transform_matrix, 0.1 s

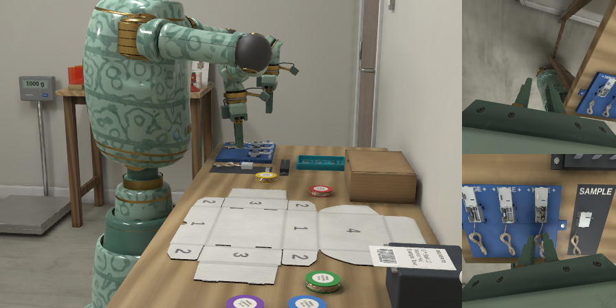R 313 -47 870, 8 -1 -100, 24 -97 3, 17. L 375 293 916, -1 -1 -100, 0 -100 1, 29. Base. Camera 517 -1730 1252, -13 96 -24, 99 13 0
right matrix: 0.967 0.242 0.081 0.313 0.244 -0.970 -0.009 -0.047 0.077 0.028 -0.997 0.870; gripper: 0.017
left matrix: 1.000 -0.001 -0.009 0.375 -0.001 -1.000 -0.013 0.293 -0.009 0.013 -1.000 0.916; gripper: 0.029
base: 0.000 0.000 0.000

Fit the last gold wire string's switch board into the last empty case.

right matrix: 0.967 0.242 0.081 0.306 0.243 -0.970 -0.004 -0.041 0.078 0.024 -0.997 0.863; gripper: 0.000
left matrix: 1.000 -0.001 -0.009 0.375 -0.001 -1.000 -0.014 0.293 -0.009 0.014 -1.000 0.917
